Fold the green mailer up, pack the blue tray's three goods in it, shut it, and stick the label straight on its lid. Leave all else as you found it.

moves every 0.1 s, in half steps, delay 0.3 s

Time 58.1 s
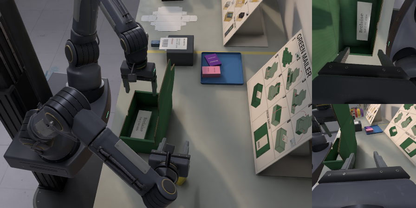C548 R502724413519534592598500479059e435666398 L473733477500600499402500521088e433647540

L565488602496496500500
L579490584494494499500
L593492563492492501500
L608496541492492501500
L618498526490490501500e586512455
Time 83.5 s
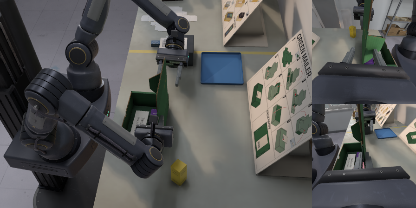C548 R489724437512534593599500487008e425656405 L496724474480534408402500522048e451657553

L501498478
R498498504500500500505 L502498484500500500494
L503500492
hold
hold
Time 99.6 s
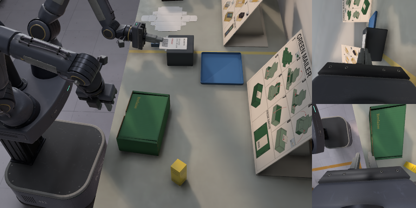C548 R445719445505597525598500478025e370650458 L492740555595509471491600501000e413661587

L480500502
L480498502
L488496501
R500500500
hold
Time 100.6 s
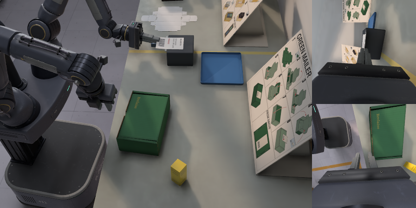C548 R445719445505597525598500478025e370650458 L489740556595510471490599501000e412660587

L487466424502510504500
L485466422502510504500
L483464418500512504500
L484468426500512504500
L491480455
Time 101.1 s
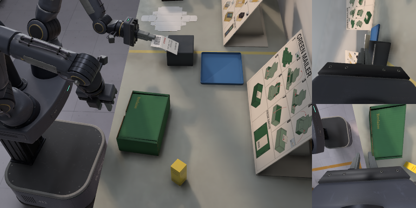C548 R445719445505597525598500478025e370650458 L485728543593512465487599502000e399653587

hold
hold
hold
hold
hold
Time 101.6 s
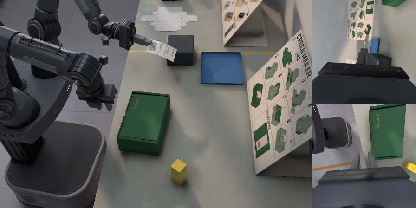C548 R445719445505597525598500478025e370650458 L482722528590515459485599503000e395651585

L498498502
hold
hold
hold
B501496500
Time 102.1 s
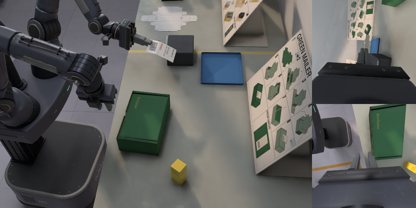C548 R445719445505597525598500478025e370650458 L482722529590515459485599503000e395651585

B501487500
B502473501
B504460502
B505449502
B505444502
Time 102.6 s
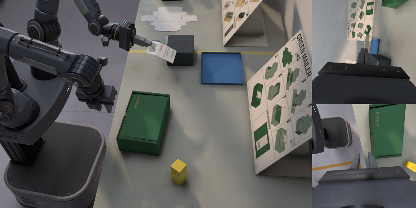C548 R445719442505597525598500478025e370650456 L482722526590515459485599503000e394651583

B505442502
B505444502
B505448502
B504458502
B503469501
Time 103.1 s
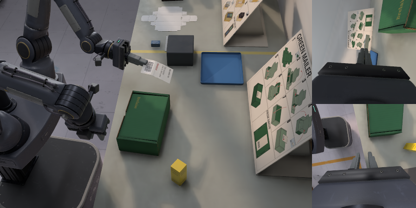C548 R442719413505597525598500479025e367650429 L478722497590515459485599503000e391651556

B501482501
hold
hold
hold
hold
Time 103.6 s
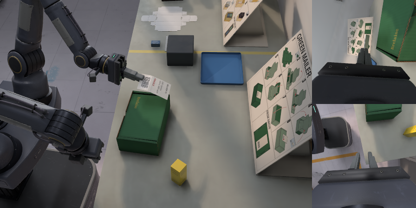C548 R440720396505597525598500479025e364650409 L475722480590515460485599503000e388651536

hold
hold
hold
R530500534 L489504475
R561502567500500498500 L480510449
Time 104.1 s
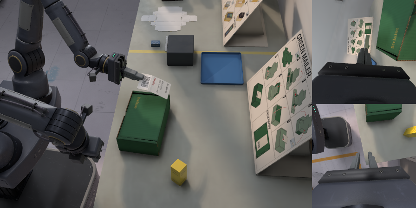C548 R440719397505597525598500479025e364650409 L475722480590515460485599503000e387651536

R574506579 L480514443500500502500
R574504579500500496500 L479512441
R572504577 L477512441
R572504577e562534541 L475512441502500500500
R572504577502500498500e562540541 L477512441
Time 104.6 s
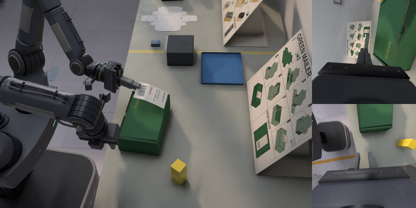C548 R453720410506597525598500479025e373653414 L472724470590516460484599503000e390651530

R572504579502500496500e560546537 L478514443500500502500
R562510572e553546532 L486520466500500504500
R551518568 L493526491502500504500
R536528558498502498500 L494526501503500510500
R520538551496502498500 L492524503504500519500
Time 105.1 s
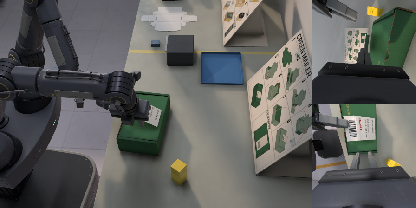C548 R474722431508596526598498479025e390663424 L466729454590517460483598503000e395653517

R509542547496500500500 L492518501505500525500
R503544541 L494516501505500527500
R501528522498500500500 L496514502505500525500
R499510506 L496510502504500521500
R498514500 L498506500504500517500
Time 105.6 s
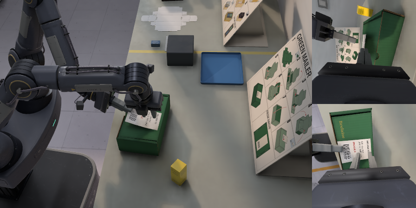C548 R481732446508597523598497479025e398671432 L465735455586533461467594507000e394652517

R498526500 L498502498503500512500
R498528498
R498522498
R496518500
R498512500 L498498500500500500512
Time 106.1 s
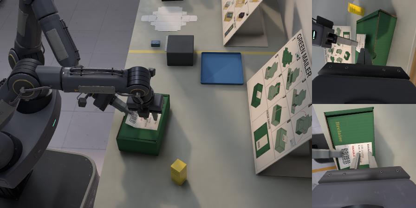C548 R482738448508597523598497479025e399672434 L465738455580547463453588510000e390650519

R498512500 L500494500
L502490500
hold
L502492500
hold
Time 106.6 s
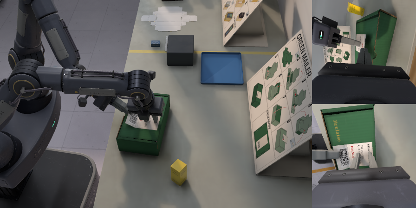C548 R482740448508597523598496479025e399673434 L465738455579548463452587510000e390650519

hold
hold
hold
L496498502
L492496503
L475490509
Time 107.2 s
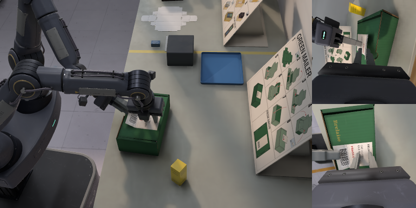C548 R482740448508597523598497479025e399673434 L465737454580547463452587510012e389650519

L458486519
L444474532
R498510500 L445468544500500498500
R498498500 L467468563501494490500
R496486502 L499474580500490482500
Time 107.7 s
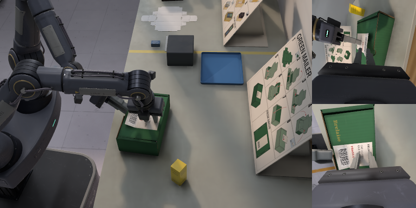C548 R482740448508597523598497479025e399673434 L460735457580547463452587510012e385648523

R481470504 L516476590501488478500
R463464506500500498506e465466508 L518478587502488478500
R449478508e454458511 L510486551502492486500
R445500510 L502496516
R459516505
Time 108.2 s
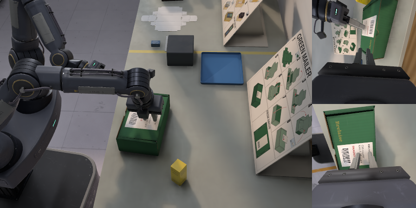C548 R480738449508597523598497479025e397671434 L455727476587538468462592507012e374647538

R480524502
R494524501
R496520500
R498516500
R498512500
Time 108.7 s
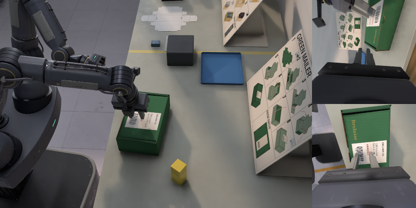C548 R469738450509597523598496479031e388663436 L457726483590533471468594506012e373647540

hold
hold
R495468489500500500540 L500498500500500500540
R491430473 L498498500500500500540
R485424442 L496498500500500498540
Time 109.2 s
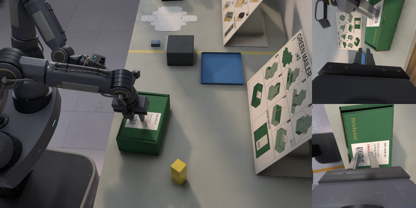C548 R469741451509597523598496479031e389663436 L457726482590533471468594506012e373647540

R476446415500502496500e468474462 L496498500500500498540
R471454398501502494500e465472456 L498498500500500500540
R469458400500500496500e467476452 L498498500500500500540
R471460398500500496500e471482452
R473464404500502496500
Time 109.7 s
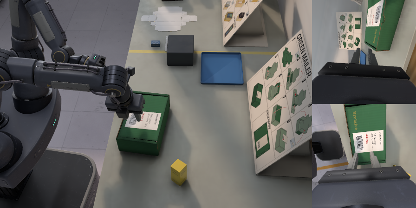C548 R466728439510597523597495478043e383658429 L457726483590532471468595507030e373647540

R480476443
R492490481
hold
hold
hold
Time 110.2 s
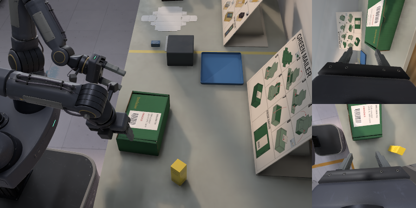C548 R459718414514596524597491477071e375653418 L457726482590532471468595507070e373647540

hold
hold
hold
hold
hold
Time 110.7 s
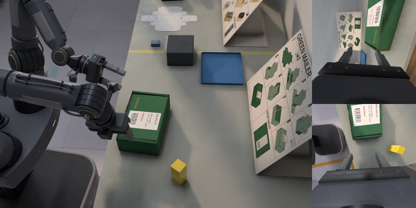C548 R459718414514596523597492477071e375653418 L457726482590532471468595507070e373647540

hold
hold
hold
hold
hold
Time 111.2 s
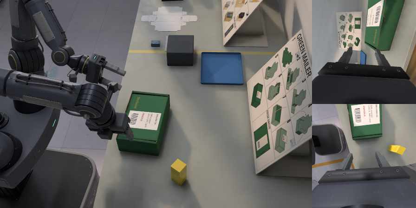C548 R459718414514596523597492477071e375653418 L457726482590532471468595507070e373647540

done
